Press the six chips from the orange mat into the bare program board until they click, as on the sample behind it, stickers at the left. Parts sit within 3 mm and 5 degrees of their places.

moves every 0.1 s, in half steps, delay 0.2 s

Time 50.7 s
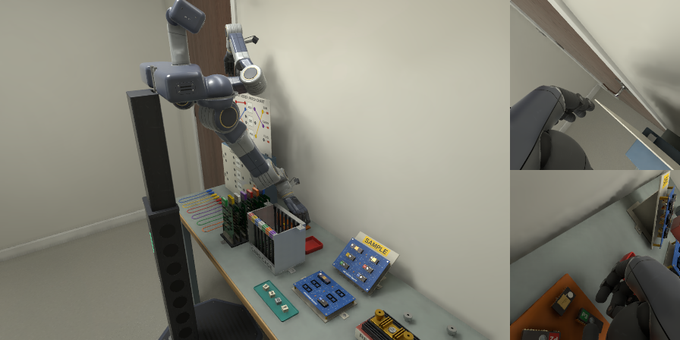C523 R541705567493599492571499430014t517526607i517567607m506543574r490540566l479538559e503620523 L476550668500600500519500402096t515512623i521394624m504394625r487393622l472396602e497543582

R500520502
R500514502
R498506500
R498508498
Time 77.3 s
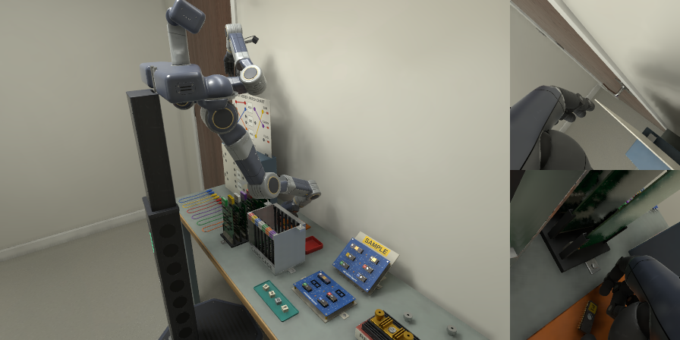C523 R528706573503599511414497551030t516516607i516578607m506544574r490540566l479539560e502624509 L476549668500600500519500402096t515512623i521394624m504394625r487393622l472396602e497543582

R498506498
R498514498
R498510498
hold
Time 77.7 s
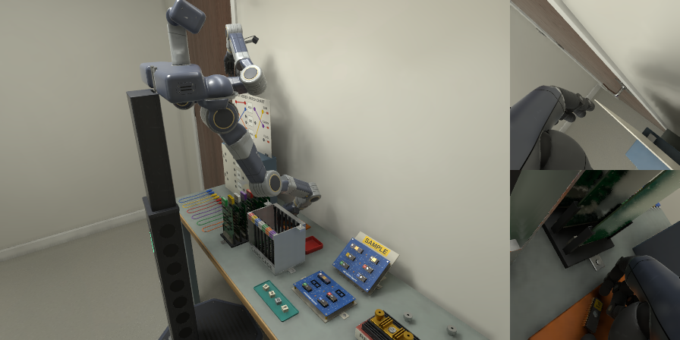C523 R528709573503599510414497551030t516516607i516578607m506544574r490540566l479539560e503623511 L476550668500600500519500402096t515512623i521394624m504394625r487393622l472396602e497543582

hold
Rt500504500i500496500
R498502500t500505500i500495500
hold
Rt500505500i500495500
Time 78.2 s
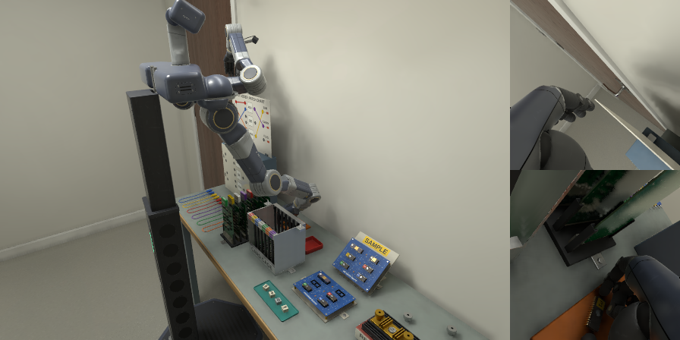C523 R528710573503599511414497551028t516517607i516577607m506544574r490540566l479539560e504623511 L476550668500600500519500402096t515512623i521394624m504394625r487393622l472396602e497543582

Ri500495500
R494502500i501495500
Rt500501500i500498500
Ri500498499l500500499
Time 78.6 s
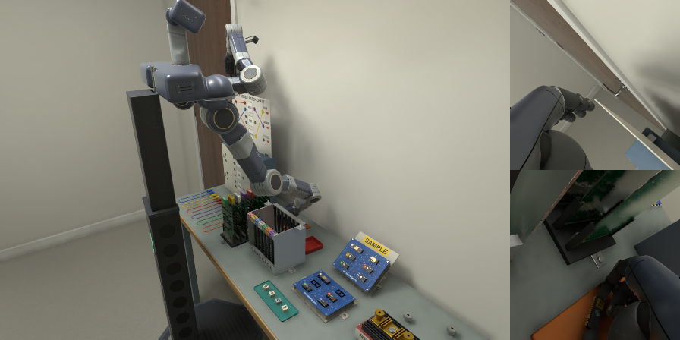C523 R529710573503599511414497551022t516521606i517571607m506544574r490540566l479539560e504623512 L476550668500600500519500402096t515512623i521394624m504394625r487393622l472396602e497543582

Rt500506499i501495498m500500497r500500497l501500497
Rt501508498i502492497
Ri501492497m500500497r500500497
Rt501509498i501490497m500500497r500500497l501500497
Rt501509498m500500497
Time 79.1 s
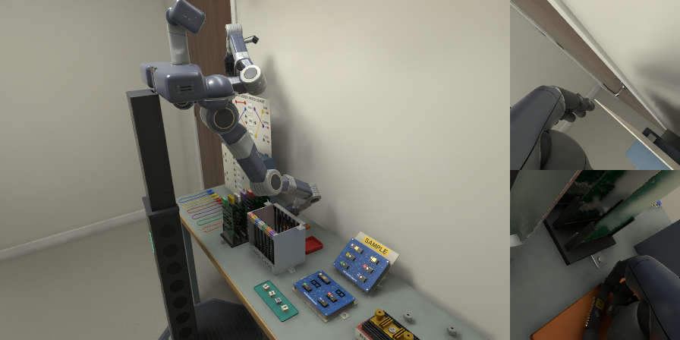C523 R529710573503599511414497551020t516522606i517569607m506544572r490540564l479539557e504623512 L476550668500600500519500402096t515512623i521394624m504394625r487393622l472396602e497543582

Rm500500497r500500497
Rm500500497r500500497l500500498
hold
Rm500500497r500501497l500500498
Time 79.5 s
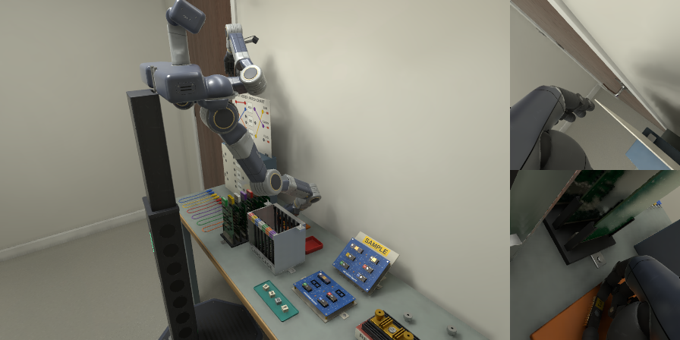C523 R529710573503599511414497551019t517523606i517569607m506544568r490540561l479539555e504623512 L476549668500600500519500402096t515512623i521394624m504394625r487393622l472396602e497543582

R494496498
R494488498m500500497l500501499
R496482498
R498478498m500501498r499501499l500501499
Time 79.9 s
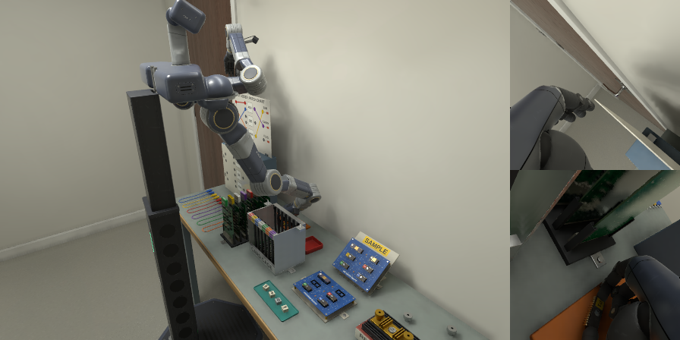C523 R528710573503599511414497551018t517523606i517569608m506544565r490540557l479539553e504623511 L476550668500600500519500402096t515512623i521394624m504394625r487393622l472396602e497543582

hold
hold
R498498500r500502499l500501499
hold
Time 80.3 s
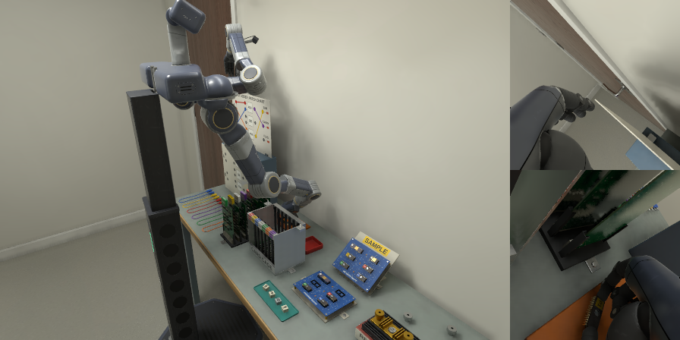C523 R528706573503599511414497551019t517523607i517569608m506545563r490541557l478540552e502624509 L476549668500600500519500402096t515512623i521394624m504394625r487393622l472396602e497543582

R498494498
R500478494
R505460488
R518450469500504502500
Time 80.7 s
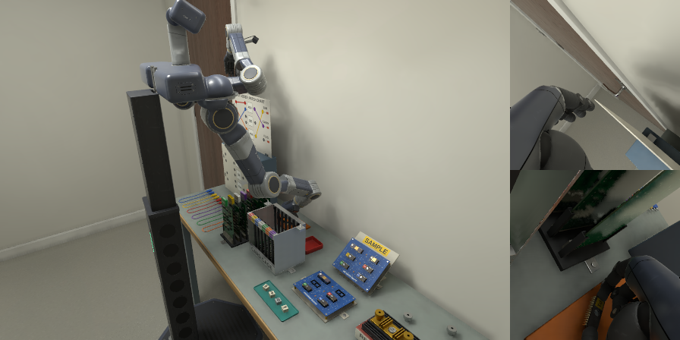C523 R528706573503599511414497551019t517523607i517569608m506545562r490543556l478541551e502624509 L476550668500600500519500402096t515512623i521394624m504394625r487393622l472396602e497543582

R531450448498510502500
R542460431498514504500e500500464
R549472419498514504500e508496464
R550482411500514504500
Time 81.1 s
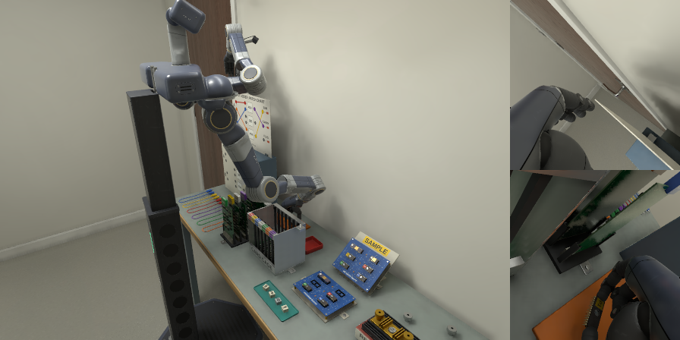C523 R532696567502599510416497554019t517523607i517569608m506545562r490543556l478541551e500626503 L476550668500600500519500402096t515512623i521394624m504394625r487393622l472396602e497543582

R548490409500514504500
R546494409498516502500
R542498408498516502500
R538500406500514502500
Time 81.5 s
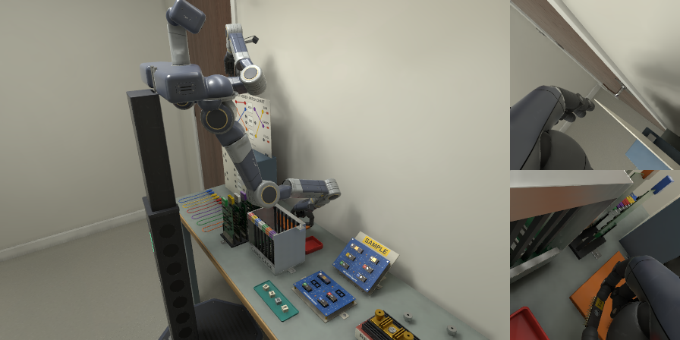C523 R544691547500600510423494563019t517523607i517569608m506545562r490543556l478541551e501625496 L476550668500600500519500402096t515512623i521394624m504394625r487393622l472396602e497543582

R534500404500514502500
R530502402500514500500
R524502401498514500500
R514502401498514500500
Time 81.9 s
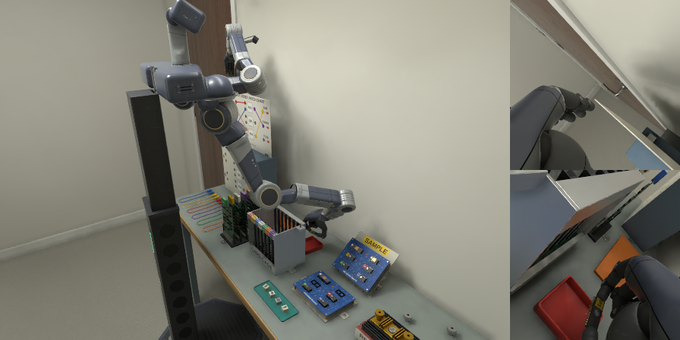C523 R553691526500600510431493572019t517523607i517569608m506545562r490543556l478541551e503623490 L476549668500600500519500402096t515512623i521394624m504394625r487393622l472396602e497543582

R506504398500514498500
R494506399500512496500
R484506401500512496500
R470510404498510496500
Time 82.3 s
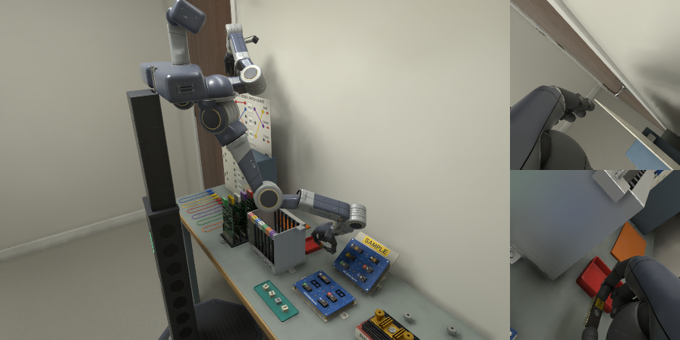C523 R557693504501599510440493579019t517523607i517569608m506545562r490543556l478541551e504621482 L476549668500600500519500402096t515512623i521394624m504394625r487393622l472396602e497543582

R459514411498508494500
R452522429498506494500e459508477
R453530449498504494500
R468532470498502496500
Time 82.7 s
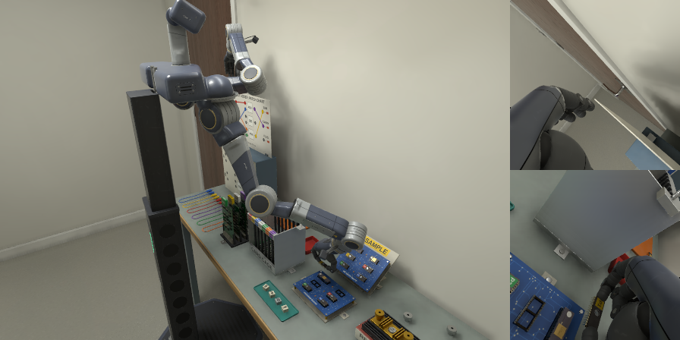C523 R552695482506599510446494584019t517523607i517569608m506545562r490543556l478541551e498622476 L476549667500600500519500402096t515512623i521394624m504394625r487393622l472396602e497543582

R481530489
R492518498
R496504500 L498500502
hold
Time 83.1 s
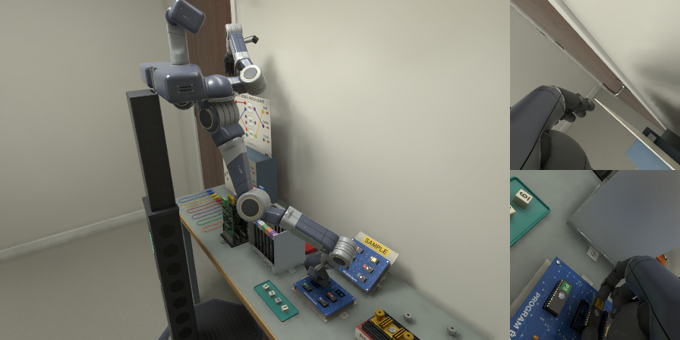C523 R545702474509599510448496585019t517523607i517569608m506545562r490543556l478541551e493623474 L476549667500600500519500402096t515512623i521394624m504394625r487393622l472396602e497543582

Rt499508497i502490496
hold
R498500500498500500500
R498502500496500502500
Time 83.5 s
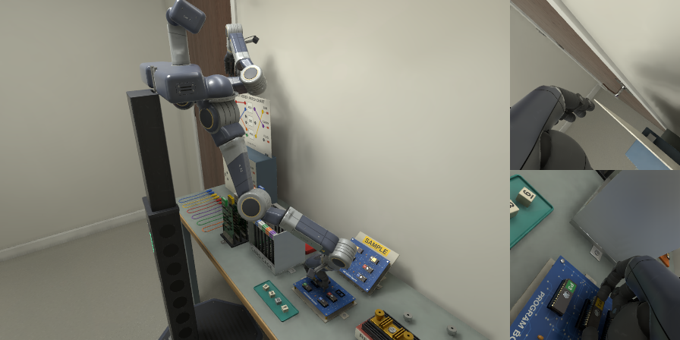C523 R545703474509599510448496585019t517523607i517569608m506545562r490543556l478541551e494623474 L476549668500600500519500402096t515512623i521394624m504394625r487393622l472396602e497543582

R498502500
R498502500
R498504502
R498504502
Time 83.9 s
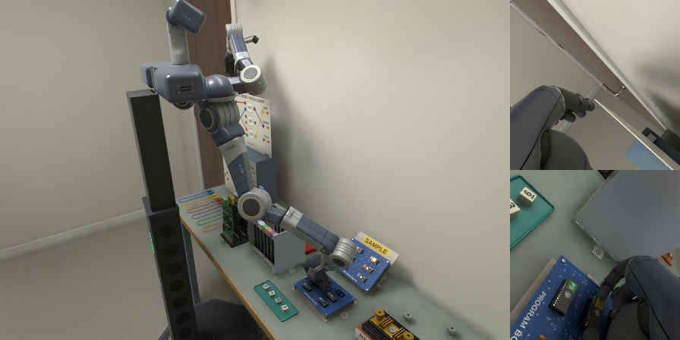C523 R544704474508599508448497585019t516523606i517569608m506545562r490543556l478541551e494623474 L476549668500600500519500402096t515512623i521394624m504394625r487393622l472396602e497543582

hold
hold
Rt500506498i501492497
Rt500502499i500497499
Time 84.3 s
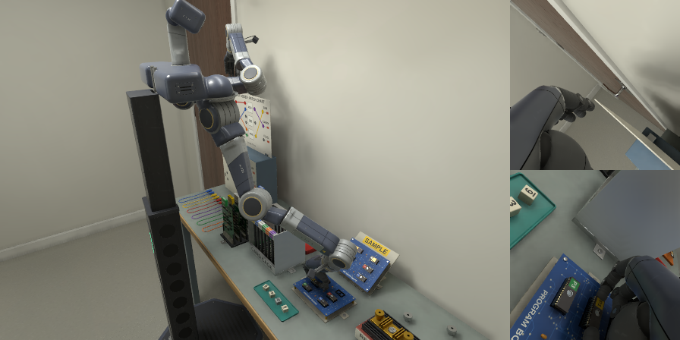C523 R545704474508599508448497585019t516523606i517569608m506545562r490543556l478541551e495622474 L476549668500600500519500402096t515512623i521394624m504394625r487393622l472396602e497543582

Rt500499500i500501500
Rt500498500i500502500
Rt499496501i500503500
Rt499495500i500503500
Rt498493501i499506500m500499505r500498504l500499504
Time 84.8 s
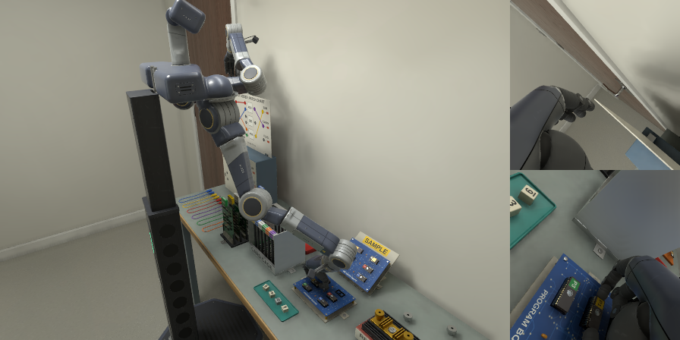C523 R545705474508599508448497585021t516522606i517571608m506545562r490543556l478541551e495622473 L476549667500600500519500402096t515512623i521394624m504394625r487393622l472396602e497543582

Rt500497500m500499506r500499504l500499503
Rt501499500m500500506r500498507l501498506
Rm500500506l501499503
Rm500500506r500500504
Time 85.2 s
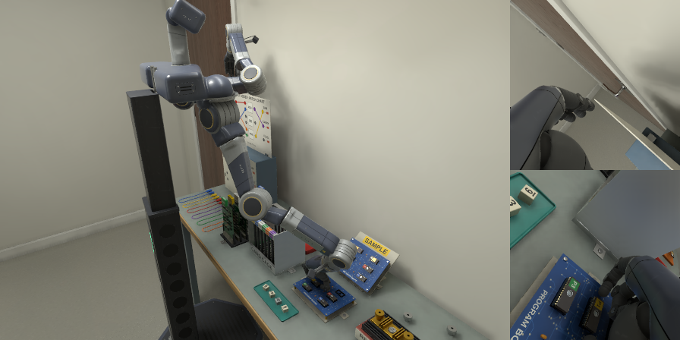C523 R545705474508599508448497585030t515516607i516577608m506544567r490541559l478540554e495622474 L476549668500600500519500402096t515512623i521394624m504394625r487393622l472396602e497543582

R498496500r500500502l500500502
Rr500500502
R498494500r500500502
R498486502r500500502l500500502
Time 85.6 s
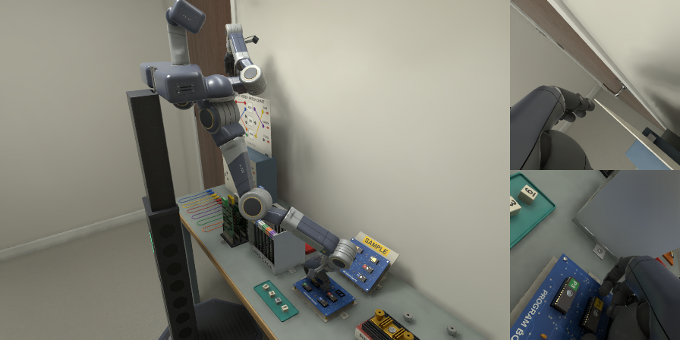C523 R545704474508599508448497585029t516516607i516578608m506544573r490541564l479539557e495622474 L476549668500600500519500402096t515512623i521394624m504394625r487393622l472396602e497543582

R503470510
R513456521l501500501
R529452544
R542458567500500502500
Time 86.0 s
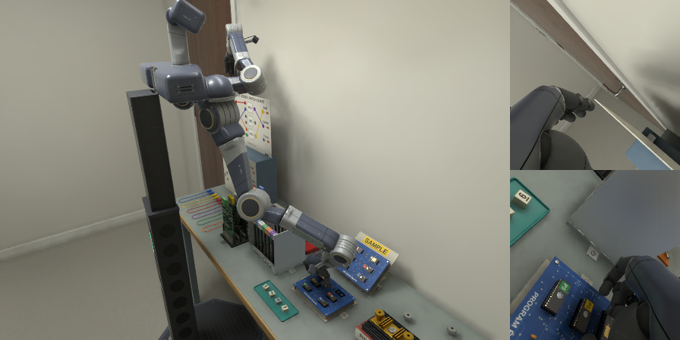C523 R546700475508599508448497585029t516516607i516578608m506544574r490541566l478539559e493623474 L476549667500600500519500402096t515512623i521394624m504394625r487393622l472396602e497543582

R543472585
R540480595
R532486600
R522490604500498500500
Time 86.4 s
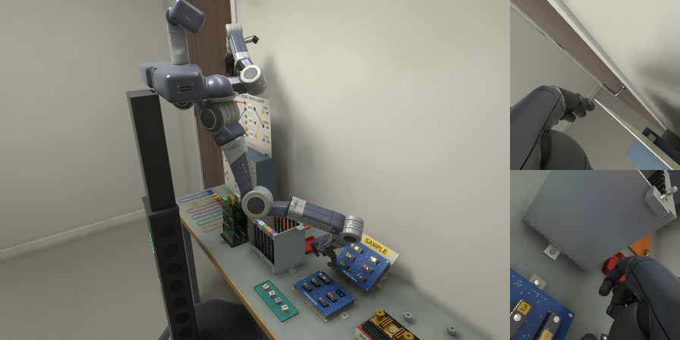C523 R555692491507600507448497585029t516516607i516578608m506544574r490541566l479539559e496623478 L476549668500600500519500402096t515512623i521394624m504394625r487393622l472396602e497543582

R511494605
R505496607502498498500
R499498606
R493498606502498498500
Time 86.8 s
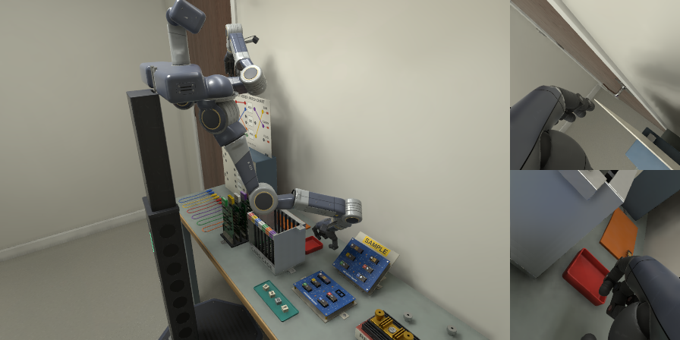C523 R559691514506600507447497584029t516516607i516578608m506544574r490541566l479539559e500624485 L476549668500600500519500402096t515512623i521394624m504394625r487393622l472396602e497543582

R487500605502498496500e504502524
R483504605502498496500
R478506603504498496500
R474510601504496494500
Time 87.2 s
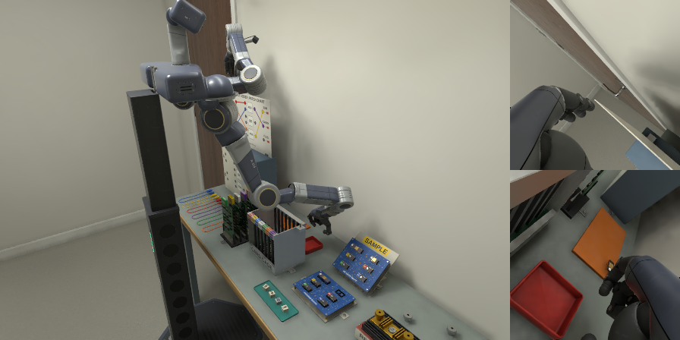C523 R558691538508599508445498584029t516516607i516578608m506544574r490541566l479539559e501624491 L476549668500600500519500402096t515512623i521394624m504394625r487393622l472396602e497543582

R470516598504496492500
R468522596506498492500
R469530584506498494500
R474536570506498494500
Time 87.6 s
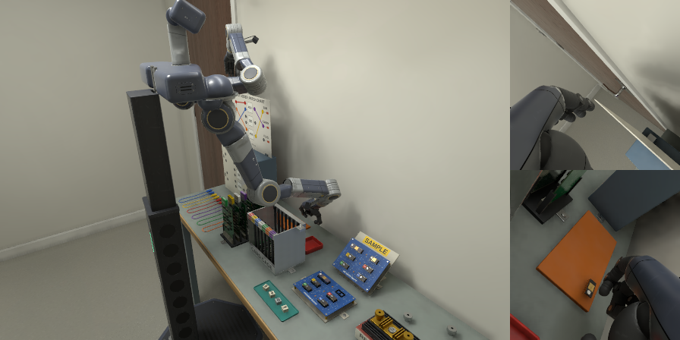C523 R553694561511599511443498582029t516516607i516578608m506544574r490541566l479539559e501625498 L476549668500600500519500402096t515512623i521394624m504394625r487393622l472396602e497543582

R481540545
R489538521502500496500
R496520506
R498504500
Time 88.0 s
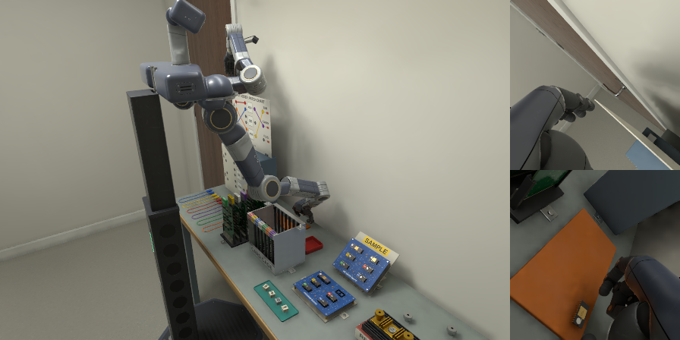C523 R548702574514598514442497581029t516516607i516578608m506544574r490541566l479539559e502625505 L476550668500600500519500402096t515512623i521394624m504394625r487393622l472396602e497543582

hold
hold
R500510502t500503500i500497500
R500520504t500502499i500498499
R498514502500498500500t501505499i501495498m500500498r500500498l500500499
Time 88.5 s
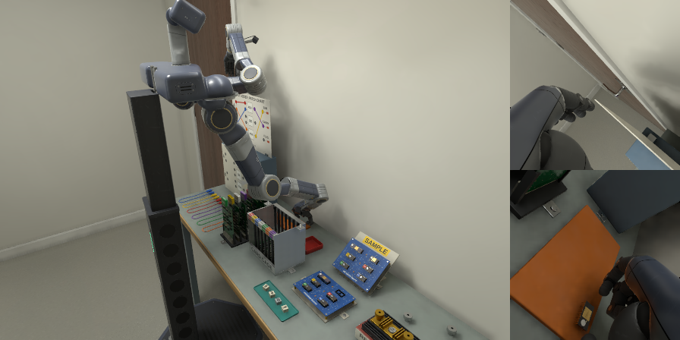C523 R548704575515598514442497581029t516516607i516578608m506544574r490541566l479539559e502624506 L476549668500600500519500402096t515512623i521394624m504394625r487393622l472396602e497543582

Rt500501500i500499500m500500501r500499500l500499500
Rt500503500i500496500m500500499r500500499l500500499
R496500500t500499500i500501501m500500501r500500501l500500501
R498508500
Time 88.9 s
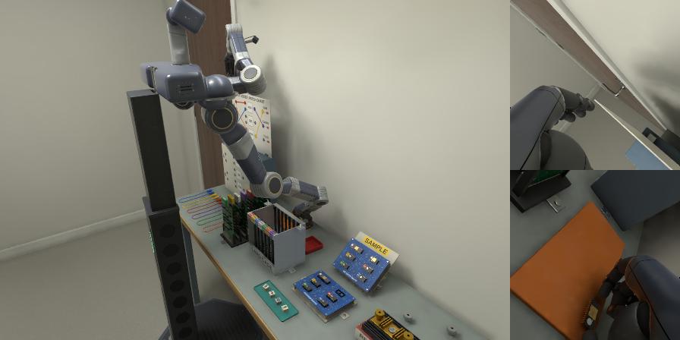C523 R548708575515598514441497581023t516520606i517574606m506544573r490541565l479539559e504623508 L476550668500600500519500402096t515512623i521394624m504394625r487393622l472396602e497543582

R498514500
R498510498
hold
Rt501500500
